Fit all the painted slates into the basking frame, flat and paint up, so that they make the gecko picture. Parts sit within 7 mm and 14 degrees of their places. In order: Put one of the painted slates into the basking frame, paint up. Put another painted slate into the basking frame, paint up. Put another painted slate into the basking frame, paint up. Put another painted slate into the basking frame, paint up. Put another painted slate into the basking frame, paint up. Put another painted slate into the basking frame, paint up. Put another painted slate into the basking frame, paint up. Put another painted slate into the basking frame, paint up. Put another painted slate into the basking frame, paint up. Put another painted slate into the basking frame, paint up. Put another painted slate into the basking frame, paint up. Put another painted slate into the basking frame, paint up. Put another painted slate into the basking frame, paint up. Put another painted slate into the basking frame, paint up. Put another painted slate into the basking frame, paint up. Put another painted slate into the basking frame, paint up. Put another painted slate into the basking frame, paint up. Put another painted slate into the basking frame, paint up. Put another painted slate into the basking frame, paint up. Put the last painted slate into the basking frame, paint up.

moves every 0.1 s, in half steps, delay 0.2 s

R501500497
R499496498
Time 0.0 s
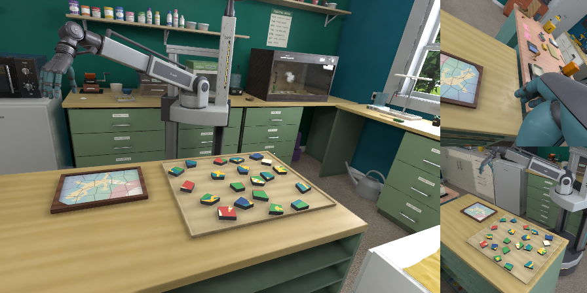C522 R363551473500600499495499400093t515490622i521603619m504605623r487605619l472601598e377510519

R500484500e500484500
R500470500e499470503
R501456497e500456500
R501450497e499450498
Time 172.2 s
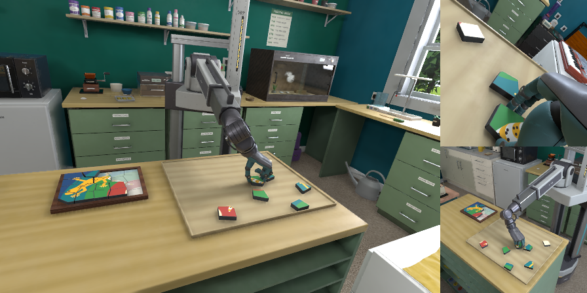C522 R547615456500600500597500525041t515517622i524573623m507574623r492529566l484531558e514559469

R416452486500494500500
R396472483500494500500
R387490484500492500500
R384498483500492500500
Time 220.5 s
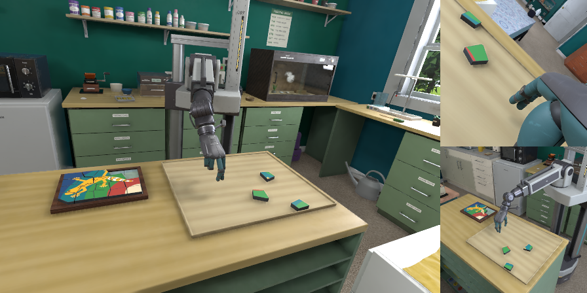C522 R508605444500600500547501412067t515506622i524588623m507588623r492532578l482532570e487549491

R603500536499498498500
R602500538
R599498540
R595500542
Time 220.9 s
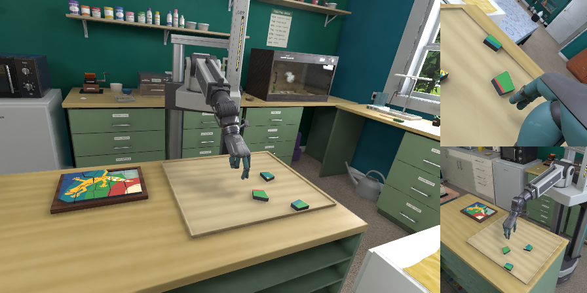C522 R530605452499600500547500412067t515506622i524588623m507588623r492532578l482532570e505549497

R588500541
R574502537
R563506532500498500500
R546514527
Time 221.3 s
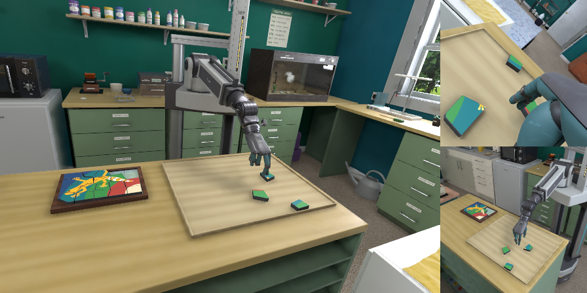C522 R550605460500600500547500412067t515506622i524588623m507588623r492532578l482532570e521549504

R535520522
R516522514
R506520508
R498512501
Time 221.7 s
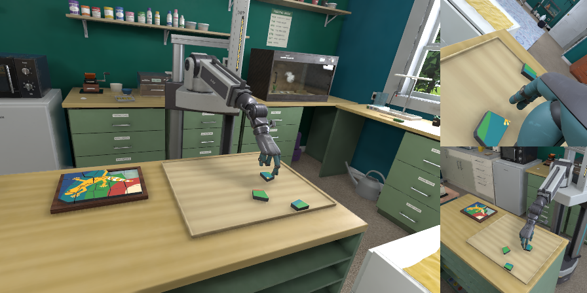C522 R560608466499600500548500412067t515506622i524588623m507588623r492532578l482532570e529551509

hold
hold
hold
hold
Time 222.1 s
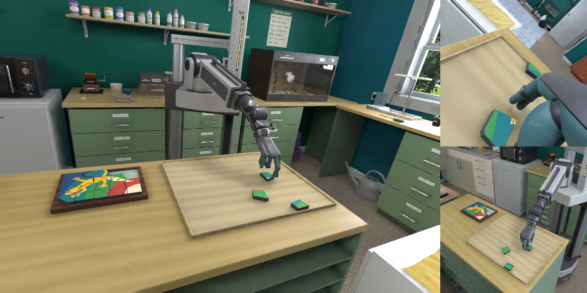C522 R560610467500600500548500412067t515506622i524588623m507588623r492532578l482532570e530554510

hold
R496500497
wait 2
R497500499
hold
R497502499t500502500i500501500m500498500
R499514503501500497500t500506500i500498500m500495500
R500528504501502497500t500509500i500494500m500492500
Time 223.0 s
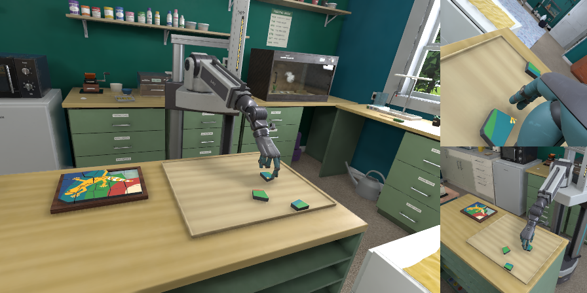C522 R559610467500600500548500412067t515506622i524588623m507588623r492532578l482532570e530554510

R501528502t500511500i500491500m500490500
R500520500i500490500m500495500
Rt500505500i500496500m500495500
Rt500493500i500496500m499499500
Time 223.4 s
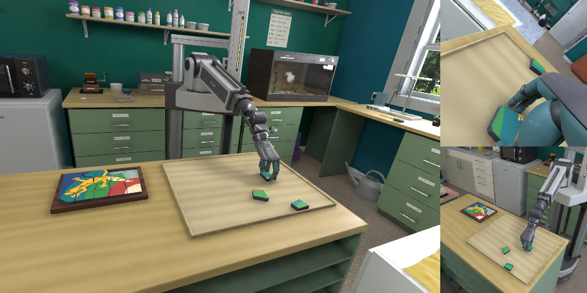C522 R560615467501600500547500412050t515515622i524581623m507580623r492532578l482532570e530557510

Rt500497499i500499500m499496499
Rt500504499i500496500m500495499r500499497l501500498
Rt501513498i499493499m500491498r500499496l502499496
Rr500499496
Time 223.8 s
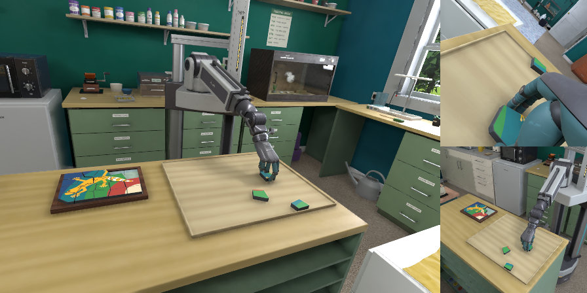C522 R560616468501600500547500412050t515513622i524576623m506578623r492532578l482532570e530558510

Rt501512498i499493499m500490498r500499496l502499496
R498496496r500499496l501499496
R501478493t500512498r500499496l501499496
R497456486500502500500i500495500r500499496l501500496
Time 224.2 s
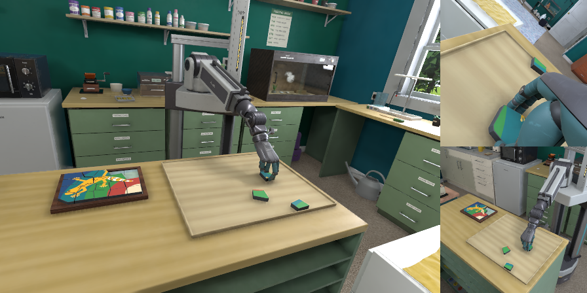C522 R560616468501600500547500412045t515515622i523574623m506576623r492530573l483530565e530558510

R473446471501510502500t500513498m499492499r500499496
R442448456501520502500r500499496l501500498
R415466448500528500500r500499496l500500498
R401484446500532500500
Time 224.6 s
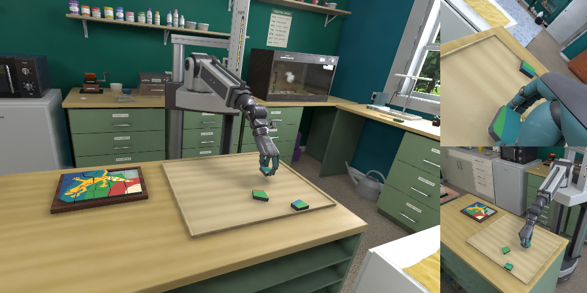C522 R557607463500600500543500410046t515514622i524574623m506576623r492529569l484530560e529552508

R394494450498534501500t500511498m500492498r499500496l500501499
R391498454499536503500t500510498i500496499m500493498l500501499
R388502460499536503500
R387502463500534500500t500509498
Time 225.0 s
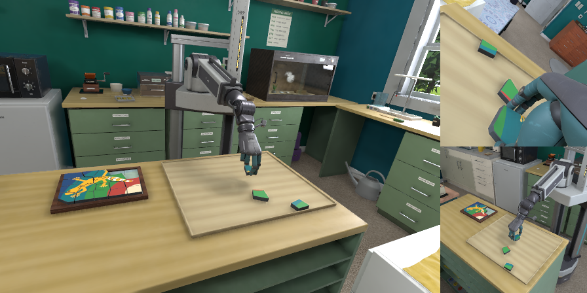C522 R536604453501600500522500402046t515514622i524574623m506576624r492528565l483530557e518548503

R385500467500534500500t500511498i499495500m500492498
R384500469499536503500t500512498r500500498
R384502474499536503500m500491498
R384502478499534503500
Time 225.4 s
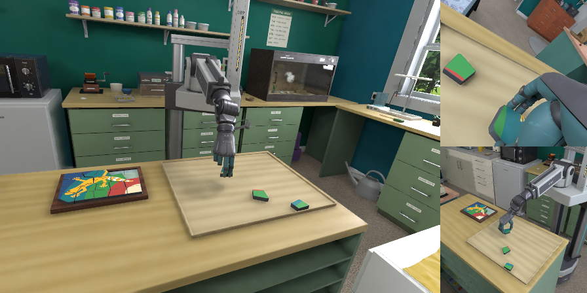C522 R513604446501600501497501400046t515515622i524574623m506576623r492529564l482531557e505548498

R382500484499534503500t499511498i500495499m500492498
R382500486501534502500t499510498i500496499m500493498
R382502491500534500500t499509498
R381502494498536501500t500511498i500495499m499492498
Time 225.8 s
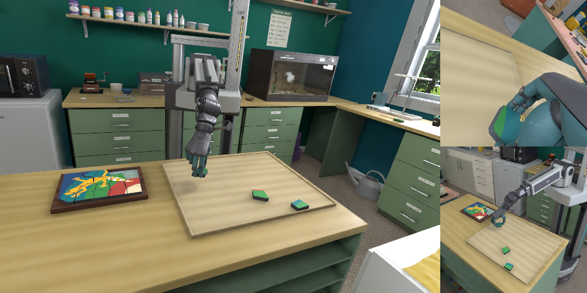C522 R489604442501600500472500404045t515515622i524574623m507576623r492529564l482531557e492548495

R382502500499536503500m499491498
R381500502501534502500t501512498
R381500507501534502500i499495500
R383502510501536502500
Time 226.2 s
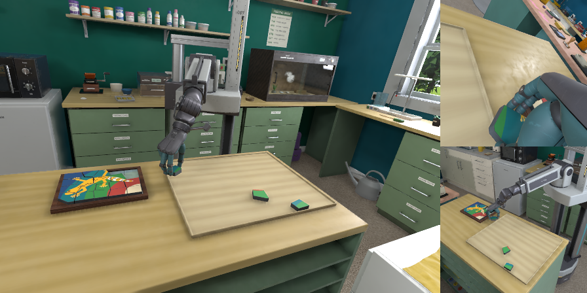C522 R465604442501600500450500414045t515515622i524574623m506576623r492529564l482531557e478549492

R385502514501536502500
R387502518499534503500
R398502516497530506500
R406502514496526509500
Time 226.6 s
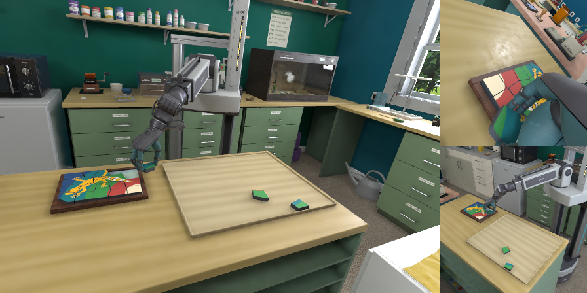C522 R441604445501600500430501429045t515515622i524574623m506576623r492529564l482531557e463548491

R418502512494522510500
R429504511494520510500
R445510511496516509500
R456516510497512506500
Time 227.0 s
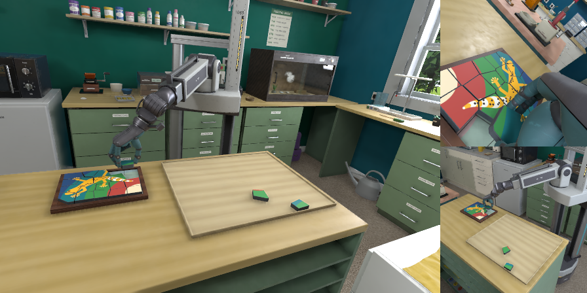C522 R422604448496600497419495442045t515515622i524574623m506576623r492529564l482531557e452550492

R472518508498506505500
R487520505498504505500
R496514502
hold
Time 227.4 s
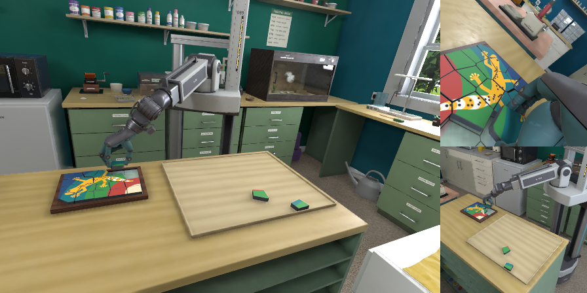C522 R414607450492600495415490448045t515515622i524574623m506576623r492529564l482531557e448553493

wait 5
R500500500
hold
hold
Rt499512498
R499500498500498500500
R497504499499494498500
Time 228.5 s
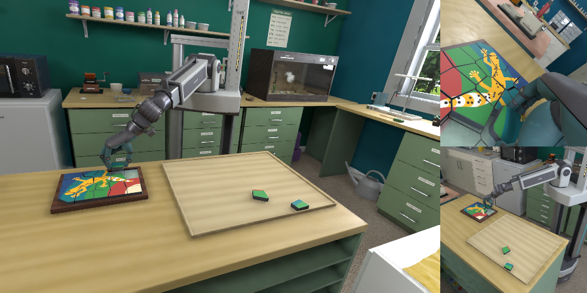C522 R414608450490599494415489449045t515515622i524574623m506576623r492529564l482531557e448555493

R497508499497490499500
R497512499
R499512498
R499512498
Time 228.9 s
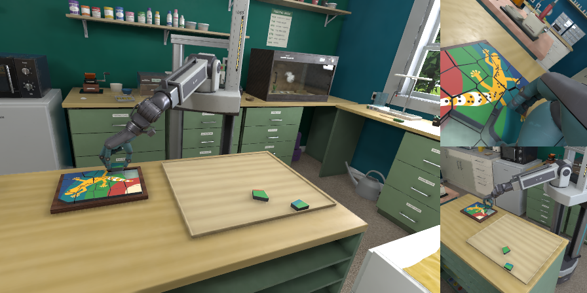C522 R414609450491599493417489446045t514515622i524574623m506576623r492529564l482531557e447556495

R499510498
R498506496
R499504494499500503500
R500504496493500513500
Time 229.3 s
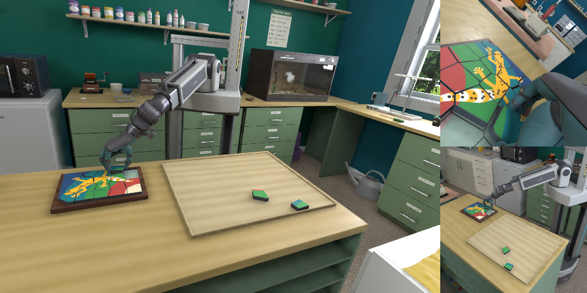C522 R413611450491599493417488445045t514515622i524574623m506576623r492529564l482531557e447558495

R503506501486500521500
R504504503
R502502499496500505500
hold
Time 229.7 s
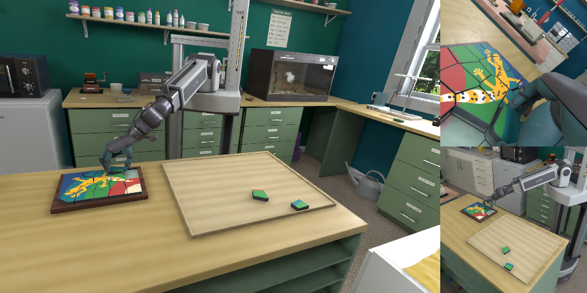C522 R413612450483598488418479446045t514515622i524574623m506576623r492529564l482531557e450561496

hold
Rt501508499i500497500m500494499r500500499
R500502500500502500500t500502500i500499500m500498500r500500499
Rt500499500i500501500m500501500r499500500
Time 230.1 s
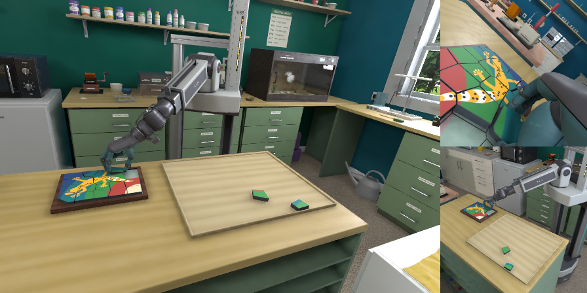C522 R413613450481597486419477446045t514515622i524574623m506576623r492529564l482531557e450562497

Rr499500500
Rt500499500i500501500m500501500r500500499
Ri500501500m500501500r500500499
R499498498t500497500i500504500m500504500r500500502l500500502
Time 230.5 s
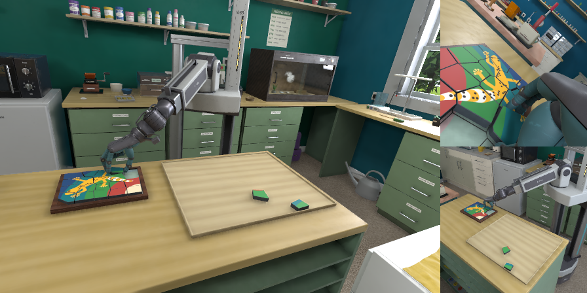C522 R413613450481597486418477447048t515513622i524575623m506578624r492529564l482531557e451563497

R501494497t500494500i500510500m500507500r500501507
R505478497503498496500t500493500i500511500m500508500r500501506l500501508
R516462496505496493500t500496500r500502509
R547466491510490488500t501500500r499502507l500501507
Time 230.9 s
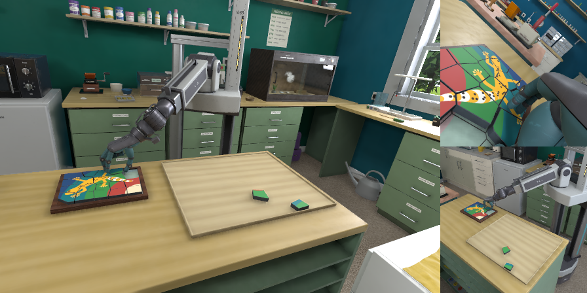C522 R413612450481597486418476447056t515510622i524580623m506582624r492529567l482531558e451562497

R581482486512484484500l500501506
R601492482516480483500t500502500r500501503l500501505
R610498482517478482500l500501502
R614500480513476486500l500500502
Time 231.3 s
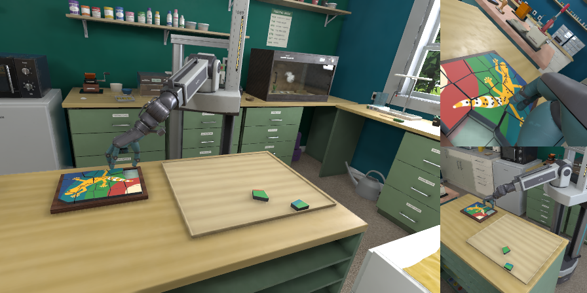C522 R423606448489599491421486441066t515507622i524587623m506587624r491531576l482532567e455554496

R617502481509476491500
R618502482505478493500
R616500483503478496500
R616500483499476498500
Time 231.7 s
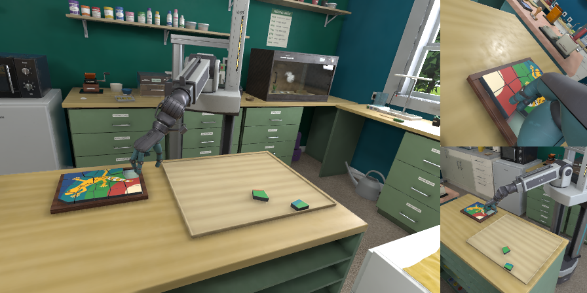C522 R447606445499600499431498428065t515508622i524587623m506587624r492531578l482532570e467551492

R616500483499476498500
R616502483501478497500
R615502482501478497500
R615502482499478498500
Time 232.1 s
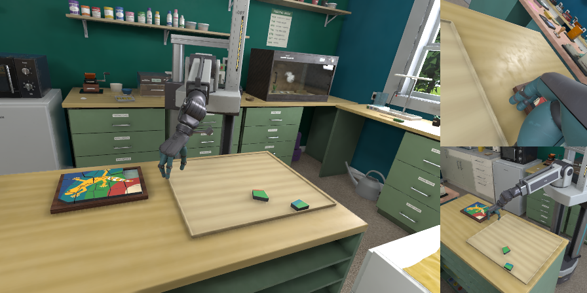C522 R471606442499600500443500418065t515508622i524587623m506587624r492531578l482532570e483550491

R618500482499476498500
R616500483499476498500
R615500482501476497500
R615502482501478497500
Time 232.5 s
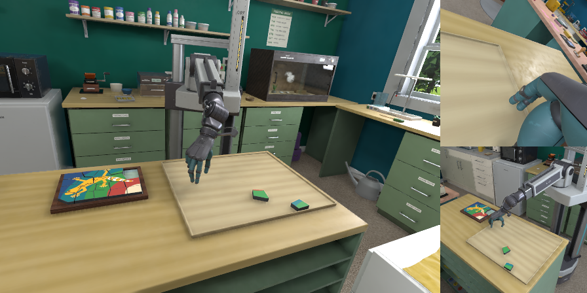C522 R496606438499600500457500410065t515508622i524587623m506587624r492531578l482532570e499551489

R615502482499478498500
R610502484500478500500
R601502485500480500500
R590502486501482497500
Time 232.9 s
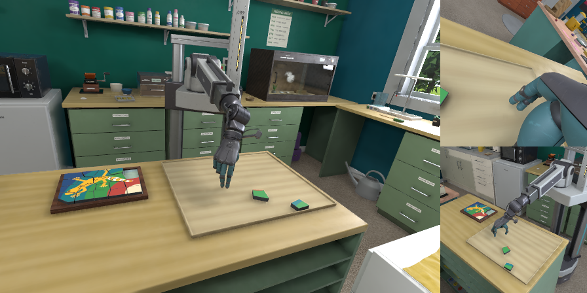C522 R520606435500600500472500404065t515508622i524587623m506587624r492531578l482532570e516551485

R578502488501484497500
R561508490499488498500
R547514491499490498500
R527520495
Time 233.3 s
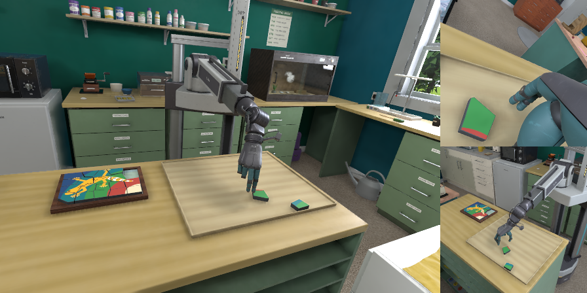C522 R539606432499600501485501401065t515508622i524587623m506587624r492531578l482532570e529551482

R512520496
R502514499
hold
hold
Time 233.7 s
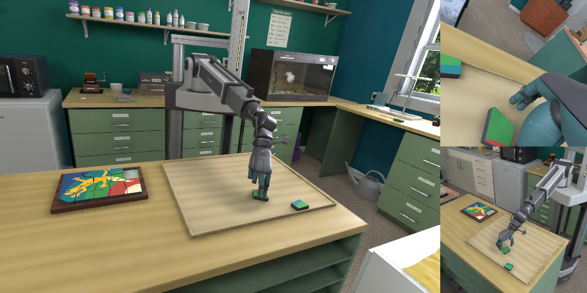C522 R546610431500600500490500401065t515508622i524587623m506587624r492531578l482532570e534554481

hold
hold
hold
R496500497
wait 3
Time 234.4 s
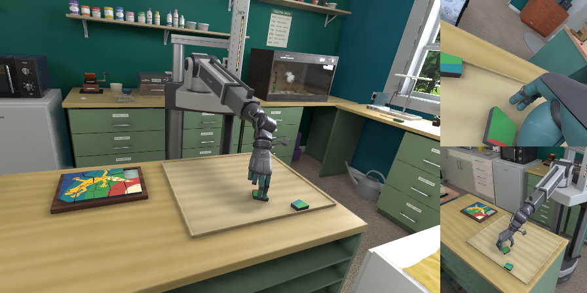C522 R546610431500600500490500401065t515508622i524587623m506587624r492531578l482532570e534555481

R497512504t500503500m500497500
R499526507499498498500t500507500i500496500m500493500
R498526505t500510500i500493500m500490500
R498520501t500510500i500491500m500494500
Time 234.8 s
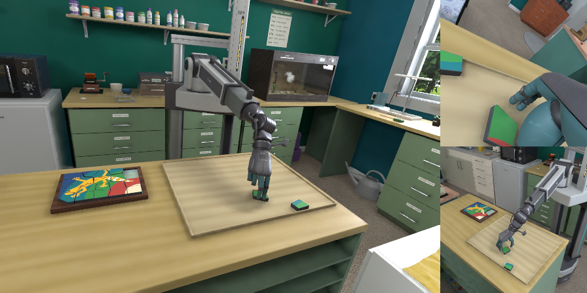C522 R546612431500600500490500401062t515509622i524587623m506586624r492531578l482532570e534556481

Ri500491500m500494500
Rt500500499i500502500m500498499
Rt500497499i500502500m500496499r500500498
Rt501503499i499500500m500495499r500499496l501500497
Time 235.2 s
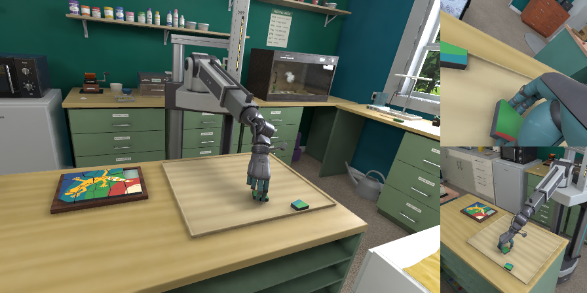C522 R546615432501600500490500400045t515518623i524579623m506577624r492531578l482532570e534559482

Rt501506499i499496500m500493498l502499496
R497500499r500499496
Rt500509498i500494499m500492498r500499496l502499496
R497496499r500499496l501499496
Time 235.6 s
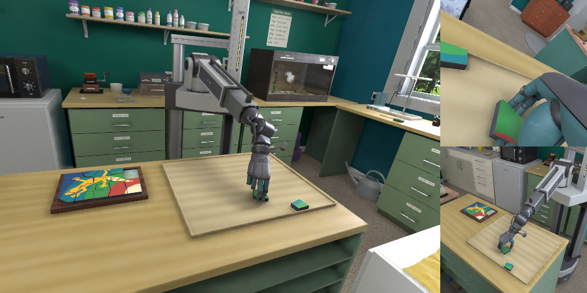C522 R546616432501600500490500400044t516517622i523578623m506574623r492531575l483531567e534559482

R499476498t500511498i500494499m500490498r500499496l501499496
R495454498500504500500t500512498i500496500m500491499r500499496l501500496
R476444502501516502500r500499496
R454450504501528502500m500492498r500499496l500500498
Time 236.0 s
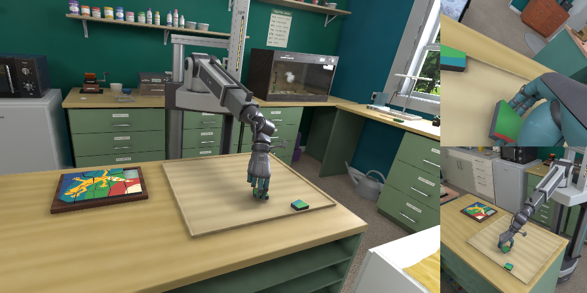C522 R546612432501600500490500400043t515517622i523576623m506573623r492529571l484530562e534558482

R444468505500536500500r500499496l500500498
R439486505500540500500
R439498505500540500500r500500497l500501499
R439500505501540502500
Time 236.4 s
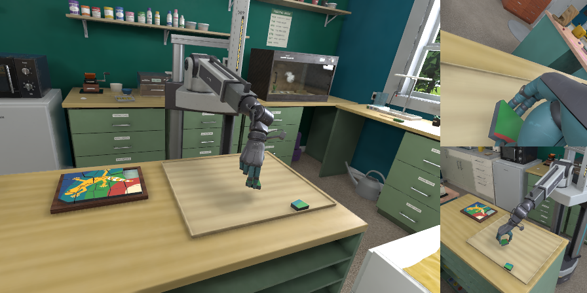C522 R537604433501600500470500405043t515517622i524576623m506573623r492528567l483530558e531550483

R438500506501540502500
R438500506501540502500r500501497
R439502505500540500500
R439500505500540500500
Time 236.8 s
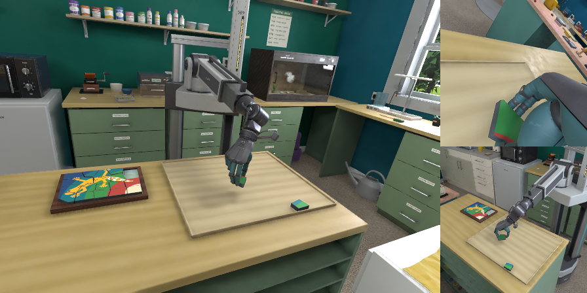C522 R525604434500600500444500417043t515517622i524576623m506573623r492528565l483531557e527549482

R438500506501540502500
R439500505501540502500
R438500504500540500500
R438500504500540500500
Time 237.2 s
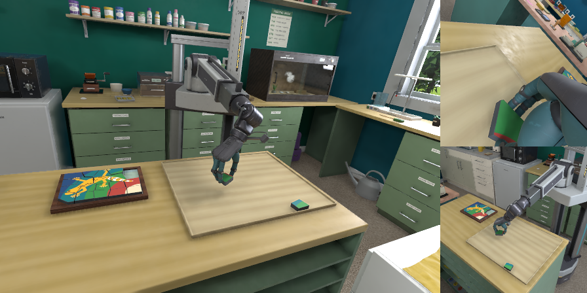C522 R512604436500600500423500436043t515517622i524576623m506573623r493529564l483531557e523550480

R438500506501540502500
R439500505501540502500
R439498505500538500500
R439498505500538500500
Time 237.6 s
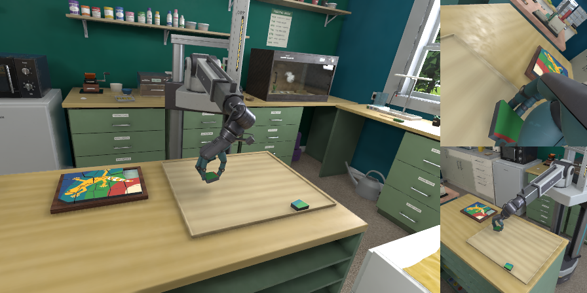C522 R500604437500600500408500461043t515517622i524576623m506573623r493529564l483531557e517550476

R438500506501540502500
R439500505501540502500
R439500505501540502500
R439500505502538499500
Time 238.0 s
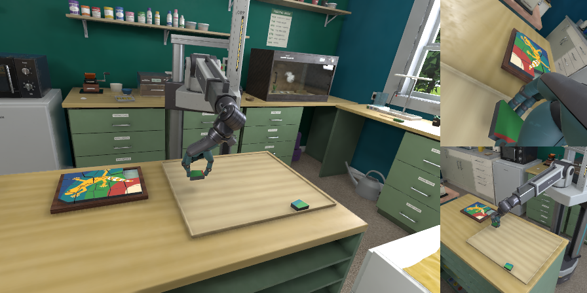C522 R487604439500600499401500489043t515517622i524576623m506573623r493529564l483531557e509550471

R438500506502540499500
R438500506500540500500
R439498505501540502500
R441498504501538502500
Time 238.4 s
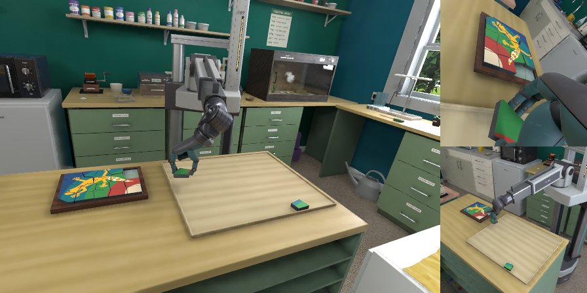C522 R475604440501600500402501518043t515517622i524576623m506573623r493529564l483531557e500550464

R439500505501538502500
R439500505500540500500
R439500505500540500500
R439500505500540500500
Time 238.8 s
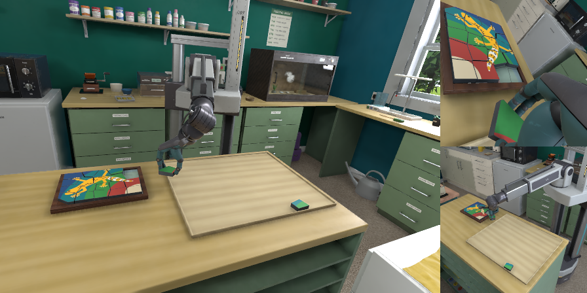C522 R462604442500600500410500544043t515517622i524576623m506573623r493529564l483531557e489550458

R440500507500538500500
R439498505501538502500
R439498505501540502500
R439500505500540500500
